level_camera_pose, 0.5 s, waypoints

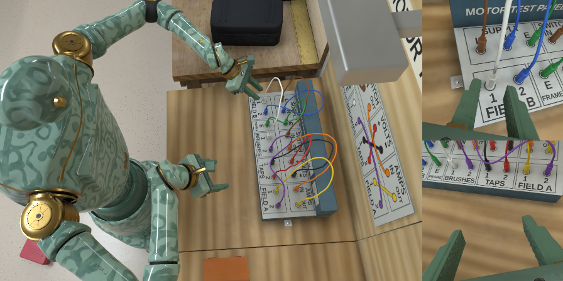R -54 915 277, 57 78 26, 41 1 -91, 70. L 83 1007 604, 66 71 -26, -36 0 -93, 28. Base. Camera 1109, -7 92 39, 100 8 0
R486729319557578526541501409070 L521752401566571474464500407028 B500500500

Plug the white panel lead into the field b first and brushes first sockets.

L525756399
